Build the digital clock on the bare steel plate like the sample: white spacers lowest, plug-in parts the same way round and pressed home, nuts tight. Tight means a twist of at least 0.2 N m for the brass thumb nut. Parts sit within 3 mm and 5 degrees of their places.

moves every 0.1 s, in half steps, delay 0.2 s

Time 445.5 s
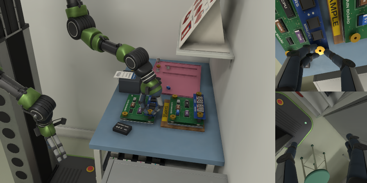C531 R415697452523596483560472425126t500425646i512574647m488574647e349580459 L514660477500600500586500449012t500515644i512482646m488489645e435590543

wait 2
L499498504
Lt500482492i500520492m500510496
L500496506t500497499i500504499m500502499
L500494508t500501500i500499500m500499500
L500496508501500499500t500502500i500498500m500498500
Lt500503500i500497500m500497500
L501498507t500504500i500496500m500493500
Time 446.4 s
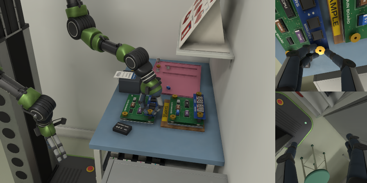C531 R415697452523596483560472425126t500425646i512574647m488574647e350580459 L514660477500600500586500449017t500518645i512480647m488487646e435590543

Lt500505500i500498500m500491500
Lt500503500m500491500
hold
Lm500498501
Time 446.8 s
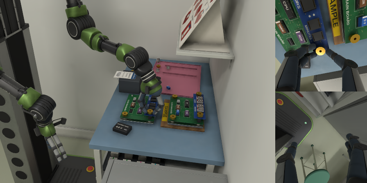C531 R415697453523596483560472425126t500425646i512574647m488574647e350580459 L514660478500600500586500449028t500523645i512478647m488479646e435590543

Lt500500501m500501501
hold
L497498500m500501500
L499498499
hold
L499498499
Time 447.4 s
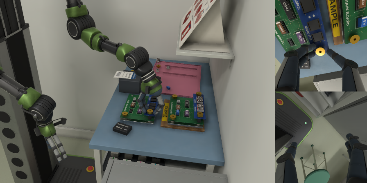C531 R415697453523596483560472425126t500425646i512574647m488574647e350580459 L514660478500600500586500449029t500523646i512478647m488477647e435590543

hold
hold
hold
Lt500497499i500502499m500502499
L499500501500498500500t500493498i500506499m500505499
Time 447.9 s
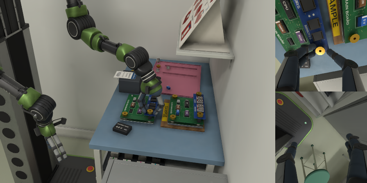C531 R415697453523596483560472425126t500425646i512574647m488574647e350580459 L514659478500600500586500449028t500523646i512478647m488478647e435590543

L499500501499484501500t500496499i500503499m500502499
L499500501499466501500t500501500i500500501m500500501
L499498501499436501500t500503501i500498501m500499501
L499498504500410500500
L500498503500392500500
